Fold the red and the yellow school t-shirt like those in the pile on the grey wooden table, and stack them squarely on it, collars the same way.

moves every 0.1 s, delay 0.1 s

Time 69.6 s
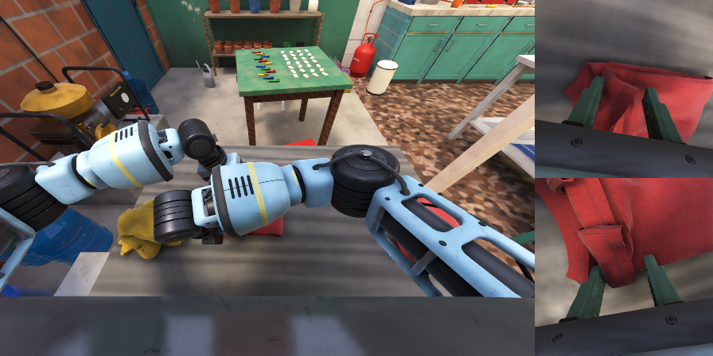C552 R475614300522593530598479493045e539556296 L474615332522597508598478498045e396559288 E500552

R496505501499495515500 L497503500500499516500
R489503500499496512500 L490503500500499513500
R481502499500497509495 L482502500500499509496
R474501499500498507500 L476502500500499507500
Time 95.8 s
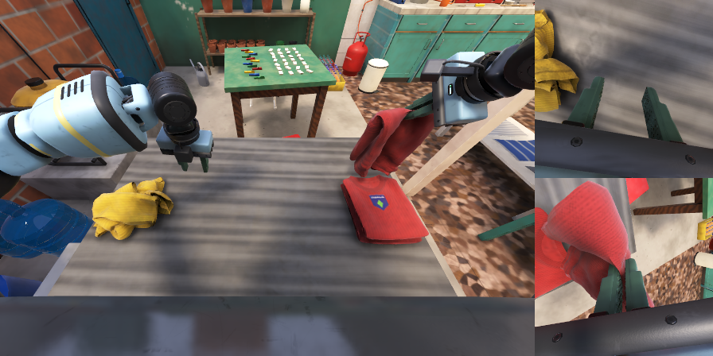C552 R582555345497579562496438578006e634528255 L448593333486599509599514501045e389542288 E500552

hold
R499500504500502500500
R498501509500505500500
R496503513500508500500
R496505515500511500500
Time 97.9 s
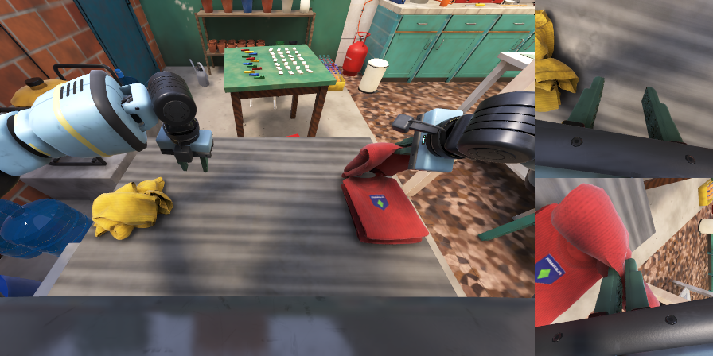C552 R582573333511575566513433573006e637534251 L448593332486599509599514501045e389542288 E500552

hold
R500500500
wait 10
R500501497501499500500
R501503493501498500500
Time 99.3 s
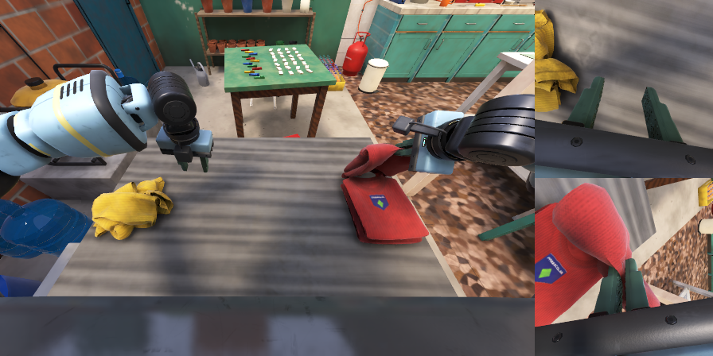C552 R582573333511574566513433573006e637534250 L448593332486599509599514501045e389542288 E500552

R502507488501496500500
R502509484502495499500
R502511481502495499500
R502512480502495500500
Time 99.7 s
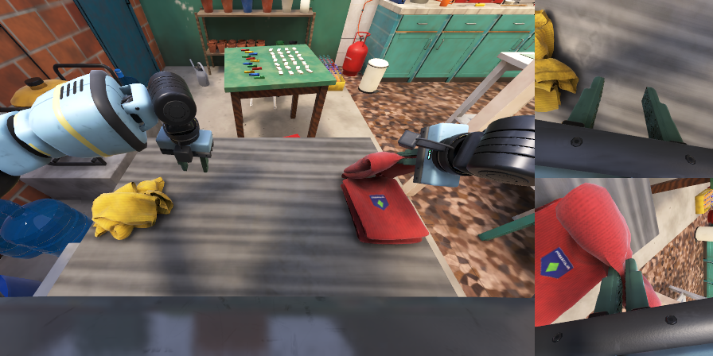C552 R583577327508573568508431572006e640536243 L448593332486599509599514501045e389542288 E500552

R502513480502495500500
R502514480502495500500
R501515480501495500500
R501515482501495500500
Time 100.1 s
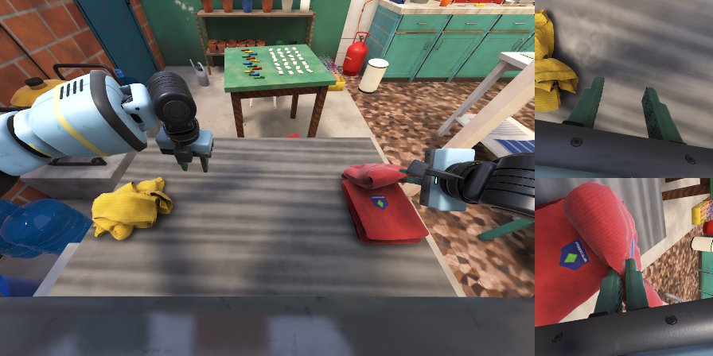C552 R583583318503571570502430571006e643538232 L448593332486599509599514501045e389542288 E500552

R502511488500496500500
R502506495
hold
hold
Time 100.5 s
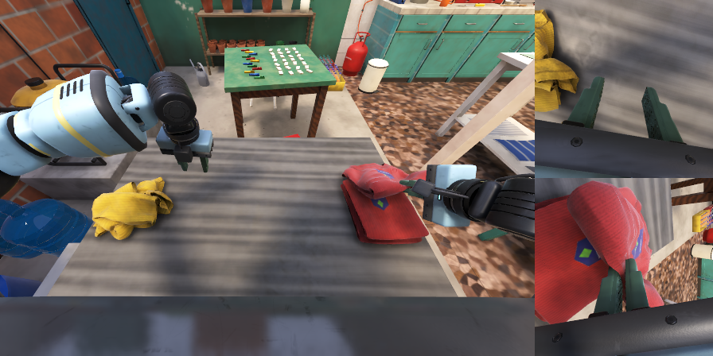C552 R584586315500571570500430571006e643539228 L448593332486599509599514501045e389542288 E500552

hold
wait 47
R500500503 B498500500
R500500506 B495500500
R500499508 B492500500
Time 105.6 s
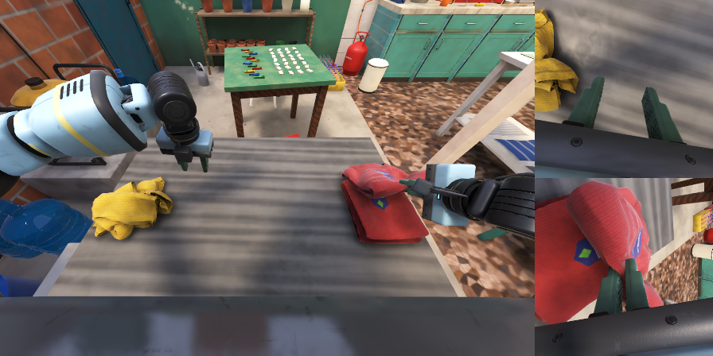C552 R584586316500572570500430572006e643539229 L448593332486599509599514501045e389542287 E500552

R500499509501500500500 B489500500
R500499512 B487500500
R500500514 B486500500
R500500515 B486500500
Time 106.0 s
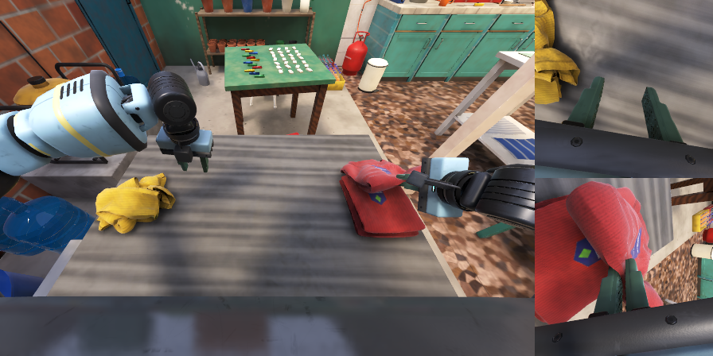C552 R584586321500571570500430571006e643539233 L448593332486599509599514501045e389542288 E500552

R500500515 B485500500
R500500514e498496511 B485500500
R500500513 B486500500
R500499512 B488500500
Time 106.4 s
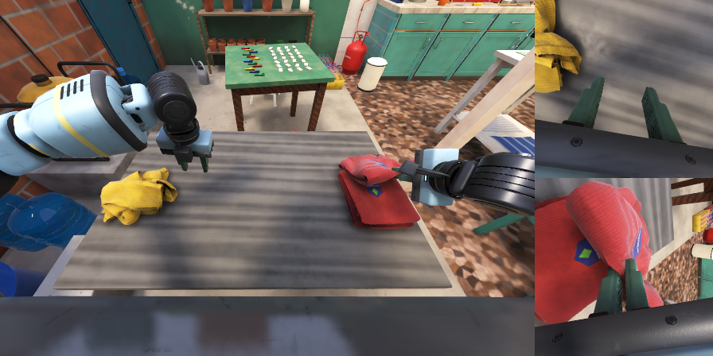C552 R584586328500571571500429571006e641538238 L448593333486599509599514501045e389542288 E500552

R500500511 B490500500
R500500509 B492500500
R500500505 B495500500
R500500502
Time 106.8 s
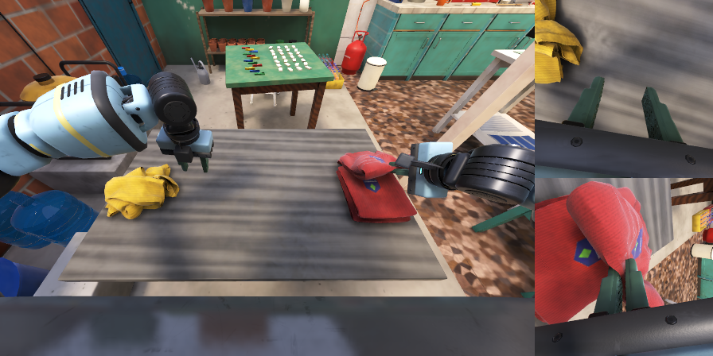C552 R584586331500571570500430571006e641538241 L448593333486599509599514501045e389542288 E500552

hold
hold
hold
hold
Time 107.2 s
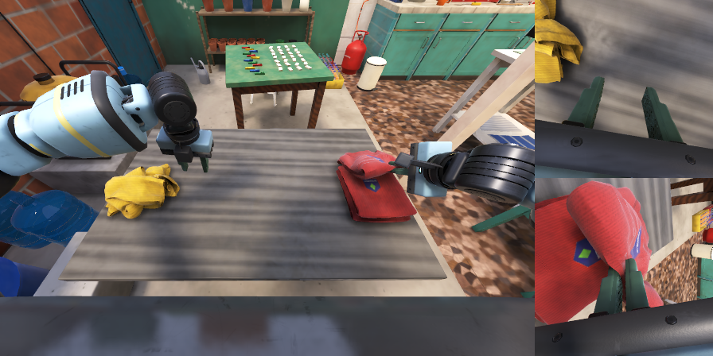C552 R584586331500571570500430571006e641538241 L448593332486599509599514501045e389542288 E500552

hold
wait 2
R500502497
R500504494500499500500
R500508490500498500500
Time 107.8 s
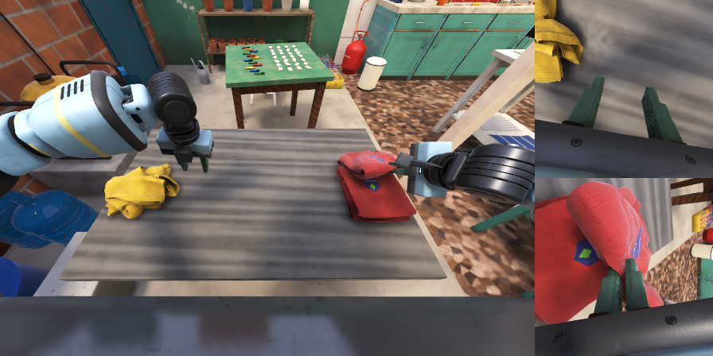C552 R584587330500571570500430571006e641538240 L448593333486599509599514501045e389542288 E500552

R500511487501498500500
R501513485501498500500
R501515484500498500500
R500517484500498500500
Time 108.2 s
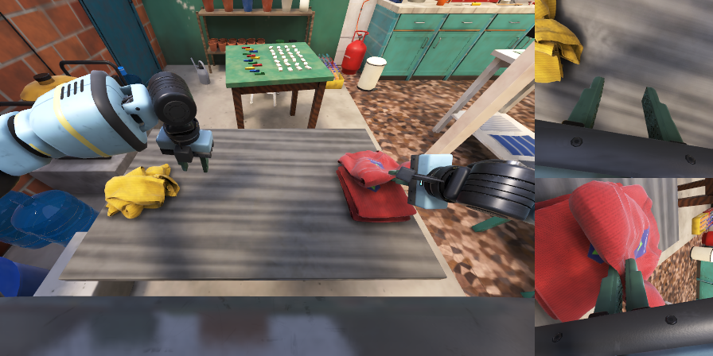C552 R584592325498571571498429571006e642540235 L448593333486599509599514501045e389542288 E500552

R501518485500498500500
R501518486500498500500
R501519487
R500518489500499500500
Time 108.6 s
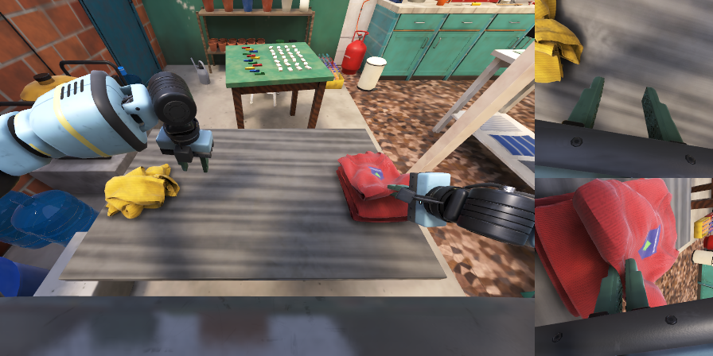C552 R585600319497571571496429570006e643541231 L448593333486599509599514501045e389542288 E500552

R500516492
R500513494
R500509496
R500505498
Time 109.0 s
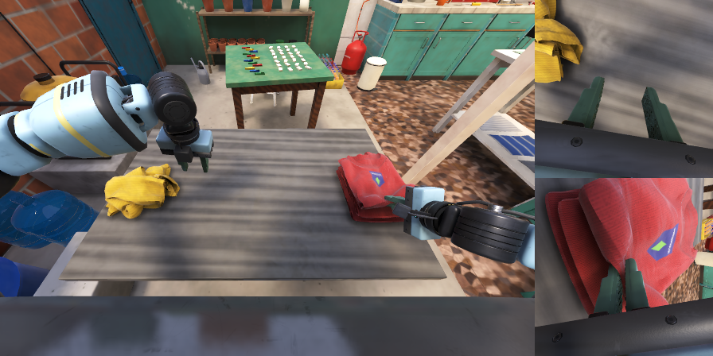C552 R585606316496570571496429570006e643542230 L448593333486599509599514501045e389542288 E500552

hold
R500500500
hold
hold
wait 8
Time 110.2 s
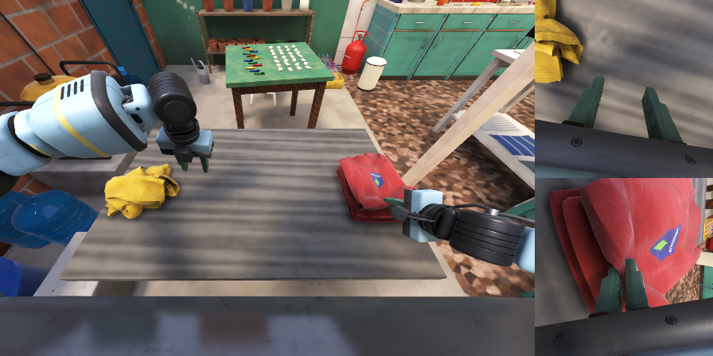C552 R585607315496571571496429570006e643542230 L448593333486599509599514501045e389542288 E500552

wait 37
R500502496499500500500
R501505493498500500500
R501506491496500500500
R500505492496499500500
R499503495497499500500
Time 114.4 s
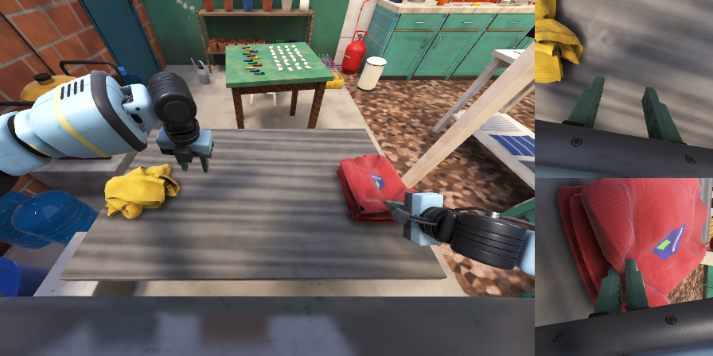C552 R585609313496573568496432573006e643542229 L448593333486599509599514501045e389542288 E500552

hold
hold
hold
R500499502500501500510
R500498504500501499524
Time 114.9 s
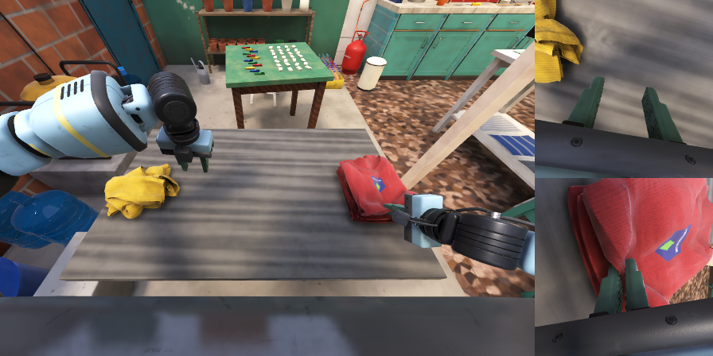C552 R585609312496574567496433574006e643542229 L448593333486599509599514501045e389542288 E500552

R500496505499500499500
R500495506498500500520
R500495506498500500500
R500495504497500500506
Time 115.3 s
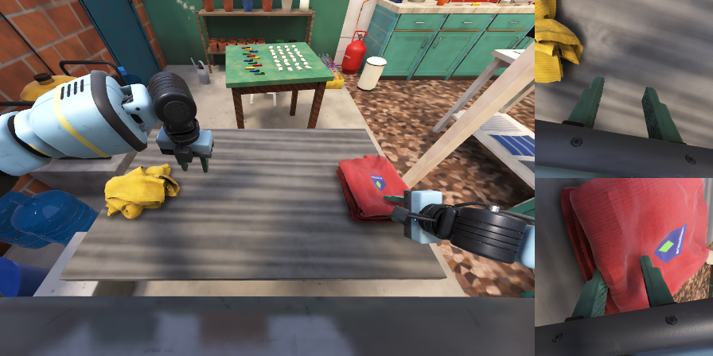C552 R585607314497576565496435576044e643542231 L448593333486599509599514501045e389542288 E500552

R501496500496500499500
R501496495494500499500
R501497492492500499500
R501496490491500499500
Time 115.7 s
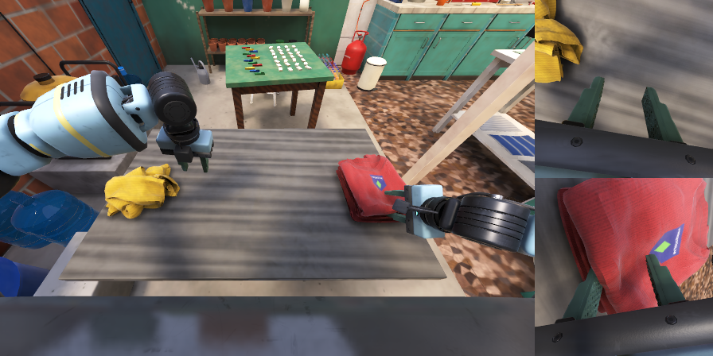C552 R585606313497580560496440580050e643541232 L448593333486599509599514501045e389542288 E500552

R501495489490500499500
R501493490489500500500
R502489493487500499500
R502486495486500499500
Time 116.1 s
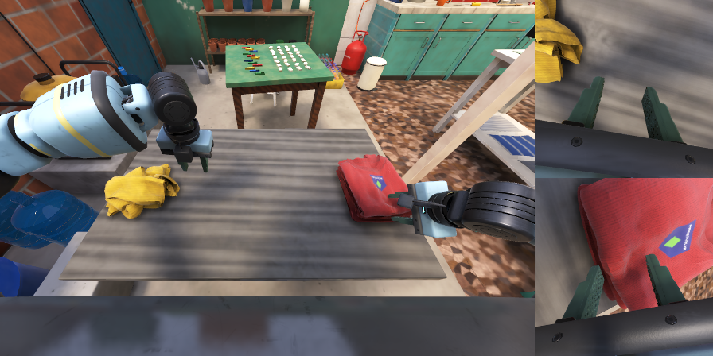C552 R585603309498589546496454588050e643540233 L448593333486599509599514501045e389542288 E500552

R501481498485500499500
R501479501485500499500e495491521
R500478503485500499500e493488525
R500481503486500499500
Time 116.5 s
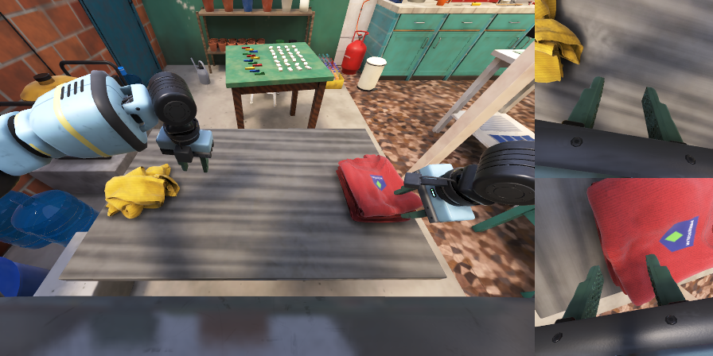C552 R586595308499597526495474596050e641536241 L448593333486599509599514501045e389542288 E500552

R500488502491500499500
hold
hold
hold
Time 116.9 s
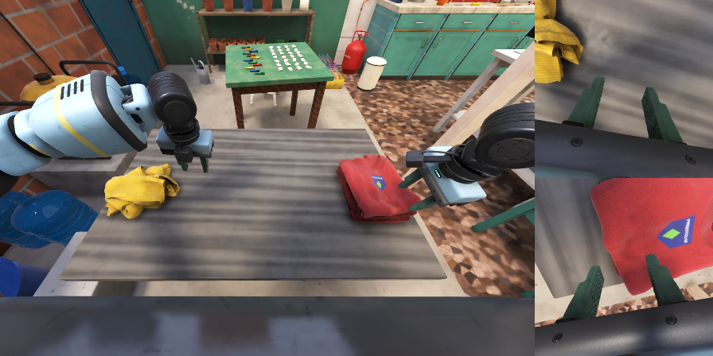C552 R586590309499599515495485599050e639535245 L448593332486599509599514501045e389542288 E500552

hold
B501504500
B503510500
B505517500
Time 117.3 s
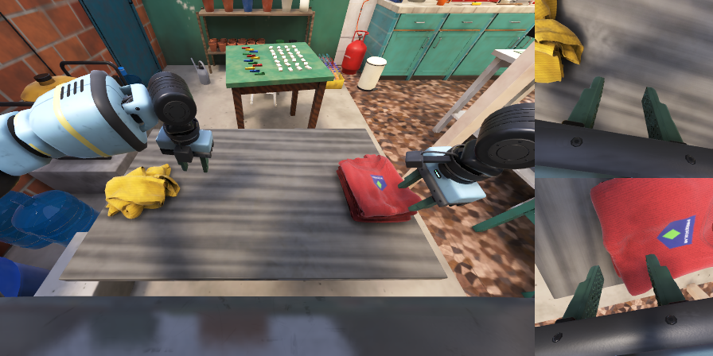C552 R585591309499599516495484599050e639535245 L447593333486599509599514501045e388542288 E500552

B506523501
B508528501
B509532500
B509534500
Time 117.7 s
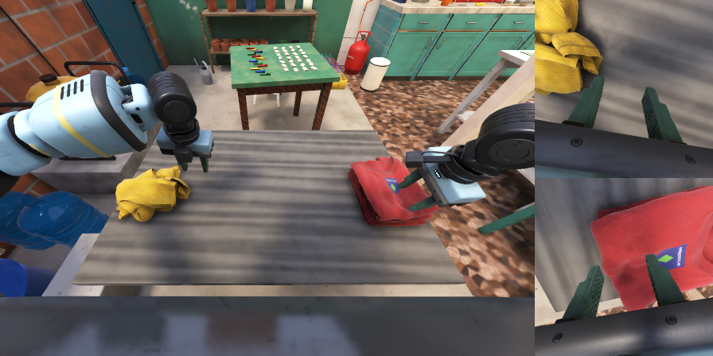C552 R586590309499599516495484599050e639535245 L447593333486599509599514501045e389542288 E500552

B509534501
B509533501
B508530500
B507526500
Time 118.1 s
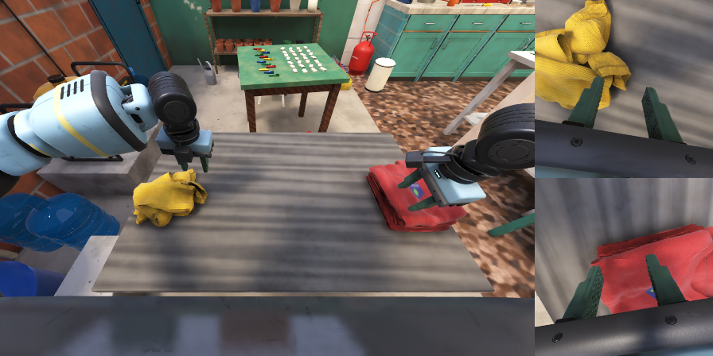C552 R586590309500599515495485599050e640535245 L448593332486599509599514501045e389542288 E500552

B505520501
B504514501
hold
hold
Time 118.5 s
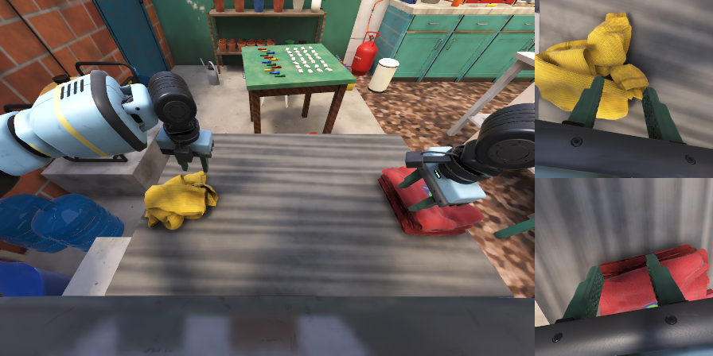C552 R586590309500599515495485599050e640535245 L448593332487599509599513501045e390542288 E500552

hold
hold
hold
R493499501 L498499499500501500500
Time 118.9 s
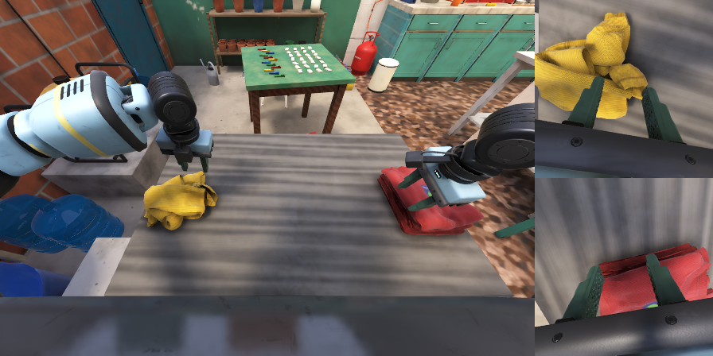C552 R586590309499599516495484599050e640535245 L448593332486599509599514501045e389542288 E500552

R487498502499501500503 L497497498500502499504
R477497504 L495495496499503499500
R469496505498501500504 L493493495499504499504
R463496506498501500500 L492492494499505499500
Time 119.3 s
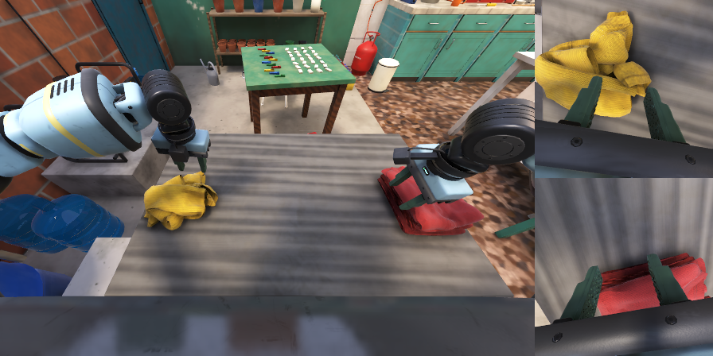C552 R576589310500599514496486599055e636534253 L446591331488599509599513497052e386541286 E500552

R459496507498502500503 L492491494499505498503
R458497507498502500500e475491538 L492492493499505498500
R458498507498502500500 L492492493499506498504
R458498507498501500500 L492493493498506499500
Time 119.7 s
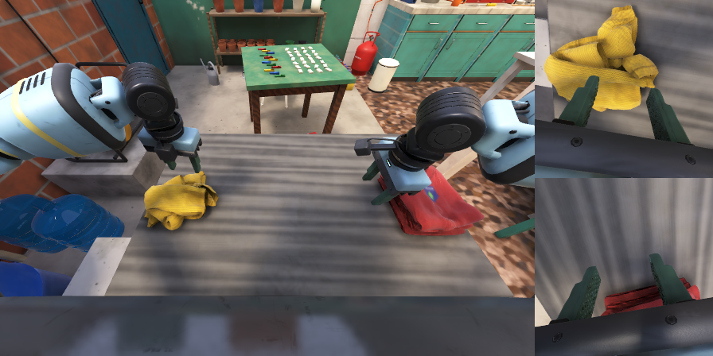C552 R558588314500599511499489599058e626531269 L442587328491599508599510488059e382540283 E500552

R458499507498501500505 L492493493498505499500
R457500507498501502500 L493493493498505498500
R457501507498501503505 L492494492499505498504
R457502507498500505500e470499523 L493495492498505498500
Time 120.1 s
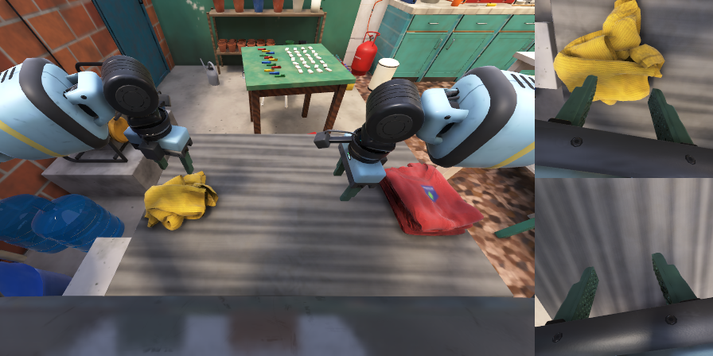C552 R540588317498600508500492600068e612531283 L439585325494600507598507480063e378539279 E500552

R456503507498500506504 L493495493498505498500
R457504507498500506500 L493495493498505499500
R456506506498500506504 L493495492498505499504
R456506506498499506500 L494495492498504498500
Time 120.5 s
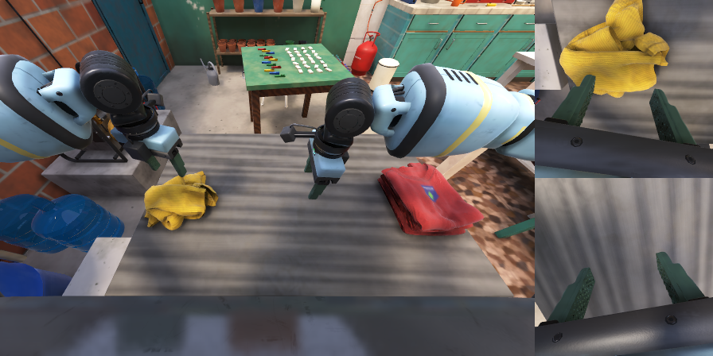C552 R521590319490599504501496600076e599533291 L436582322496600504596505473067e375538276 E500552

R457507506498499506503e470507514 L494496492497504498500
R460507506498500505500e471506512 L494496493498504498500
R465507505498500505500e473507510 L495497494498504499500
R473506504499500504500 L496498496499503499500
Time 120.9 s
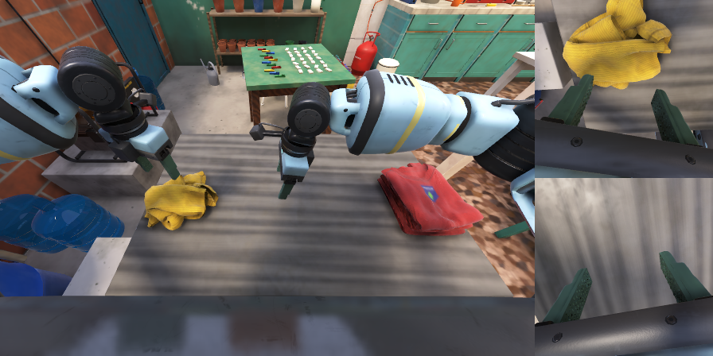C552 R504593322482598500500500600079e587536297 L433581319499600501594501467067e372538273 E500552

R482504503500500503500 L498499497499502499503
R491502502
L500500499
hold
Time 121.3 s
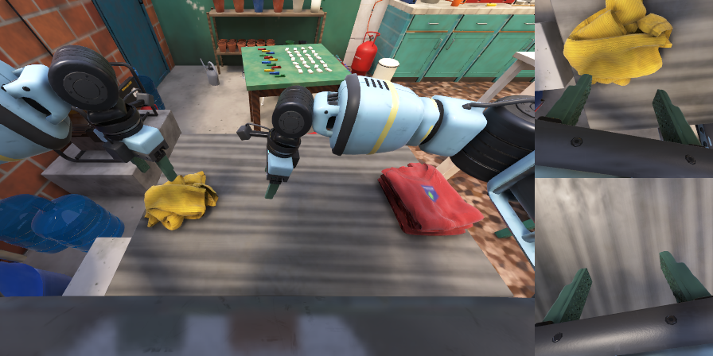C552 R498594323480598500500500600079e583537298 L433580318500600500594500465070e371538272 E500552

hold
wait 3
R496502500500500501500 L499500500500501500500
R490504500500500503500 L498499499500503500500
R482506501500500505500 L496499497500505500500
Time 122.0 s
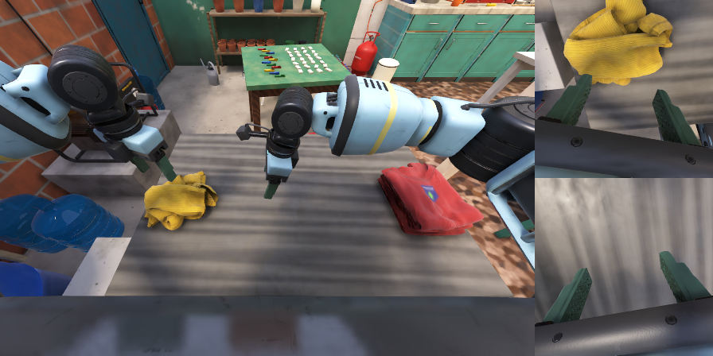C552 R497595323478597500500500600079e582538298 L432580318500600500593500464070e371538272 E500552

R476508501499500506496 L495499496500507500500
R472511500499500507500 L494499496500508500500
R470513501500500508497e486513502 L493498496500508500500
R470514501501500509500e486513502 L493498495500509500500
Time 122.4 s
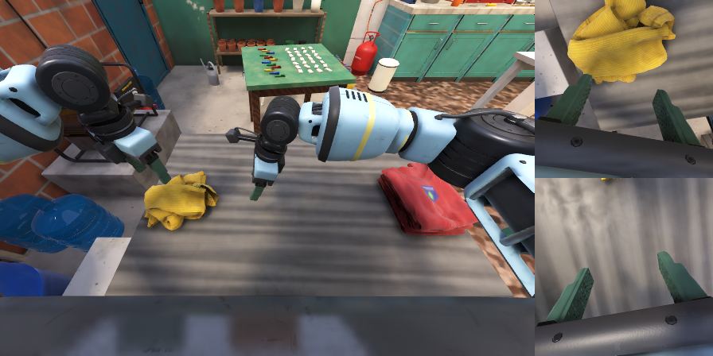C552 R485599323468595500501501600072e576544299 L430580316500600500589500454070e369538270 E500552

R470514501500500509500 L493498495500509500500
R471515501500500508500 L493499495500509500500
R471515501500500508497 L493498496500509500500
R473517500500500506500 L493499496499509500500
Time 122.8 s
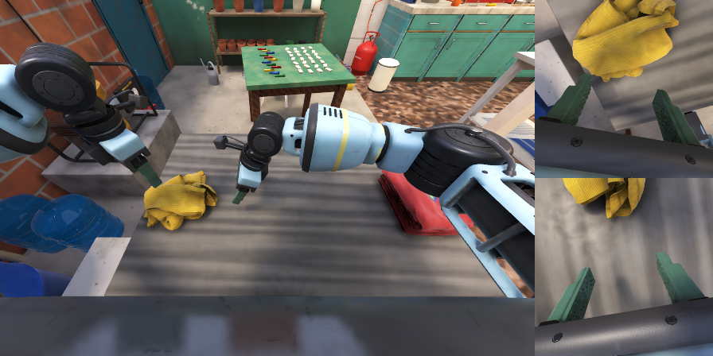C552 R473605324457590499500501600069e569551299 L427578314500600500581500442070e367538267 E500552

R474518500500500504500 L493499495500509500500
R474519500501500504500 L493499495500509500500e495497492
R475519501501500504500 L493498495500509500500e496495493
R478519501 L494498496500510500500
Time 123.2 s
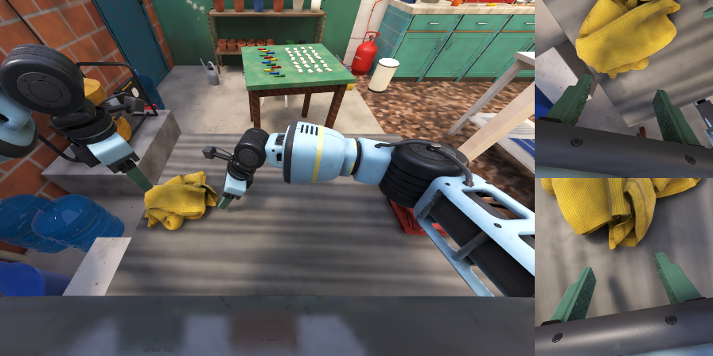C552 R462614324451587500500500600069e561558298 L424579312500600500573500431070e365538264 E500552

R481518500500500501497 L495499497500509500500
R485512500 L496499498500507500500
R490509500500500501500 L497499498500505500500
R495504500
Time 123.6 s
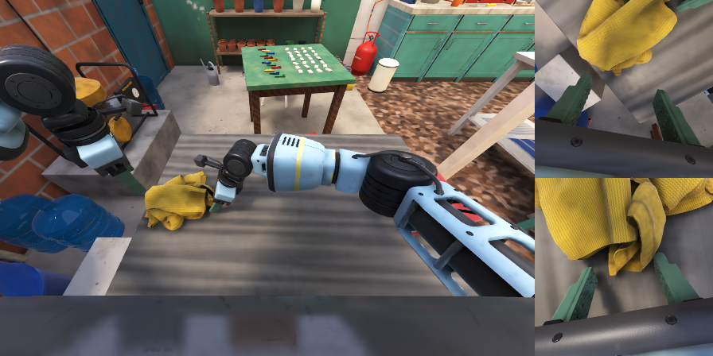C552 R455620324450587499500501600066e554562297 L422578311500600500565500424070e364537262 E500552

hold
hold
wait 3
R498501501501500500490
R497501503501500500475
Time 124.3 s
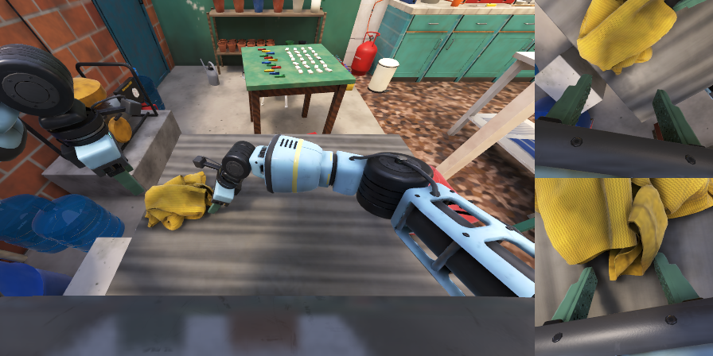C552 R454620324450587500500500600060e553562297 L422578311500600500564500424070e364537262 E500552

R496501502
R497500501
hold
hold
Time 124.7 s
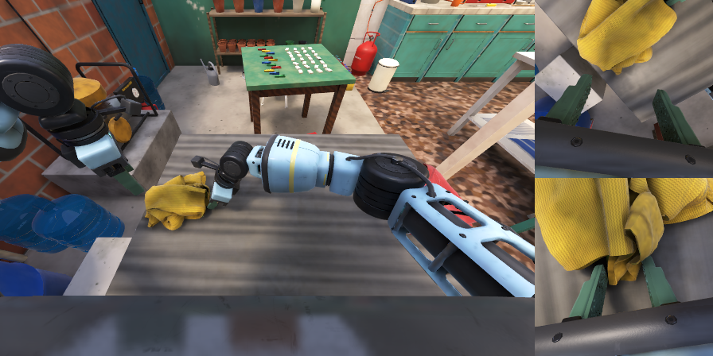C552 R453621325450587500500500600041e552562297 L422578311500600500564500424070e364537262 E500552

R500500500500500500490
R500500500500500500490
R500500500500500500490
R500500500500500500490
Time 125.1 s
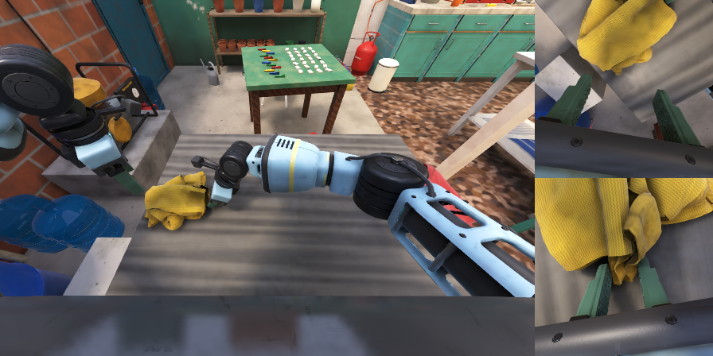C552 R453621325450587500500500600028e552562297 L422578311500600500564500424070e364537262 E500552

hold
hold
R500500500500500500490
R500500500500500500490
R500500500500500500491
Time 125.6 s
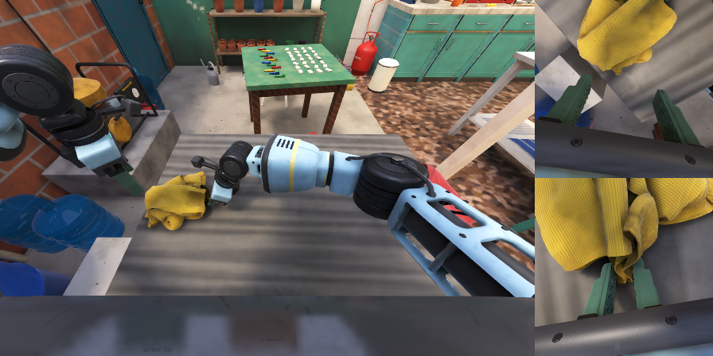C552 R453621325450587500500500600012e552562297 L422578311500600500564500424070e364537262 E500552

R500500500500500500495
hold
hold
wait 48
R507496500
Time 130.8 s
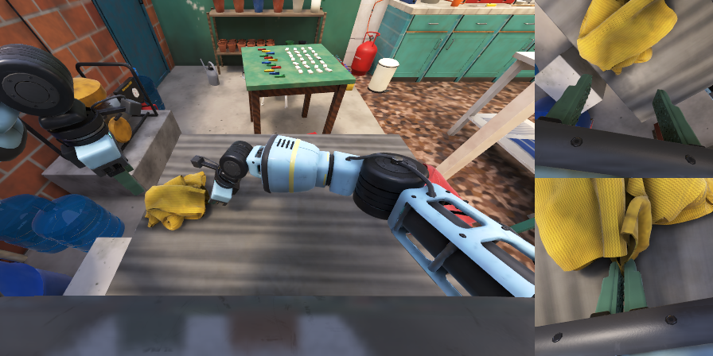C552 R453620325450587500500500600004e552562297 L422578311500600500564500424070e364537262 E500552

R515491500e516492505
R524484500
R531478499
R536472500
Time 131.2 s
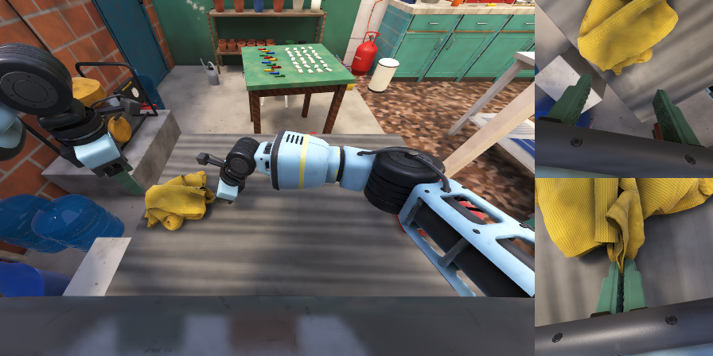C552 R461615324450587501500499600004e563557298 L422577311500600500564500424070e364537262 E500552

R539469500499500500500
R539466500499500501500
R537464500499500503500e540482496
R536462500499500504500
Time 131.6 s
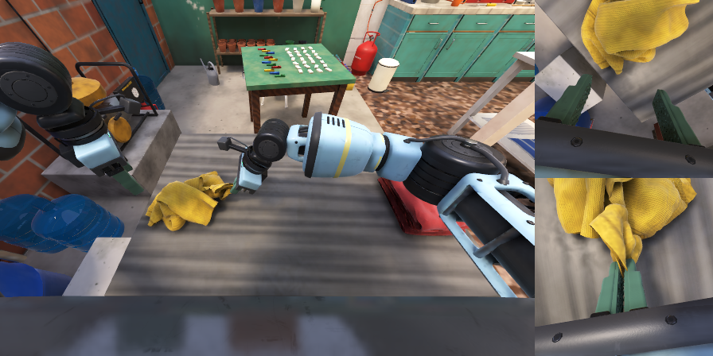C552 R477601325449586501500500600004e580551297 L422578311500600500564500424070e364537262 E500552

R536461500500500504500
R534460500500500504500
R532459500500500504500
R530458500499500504500e528484488
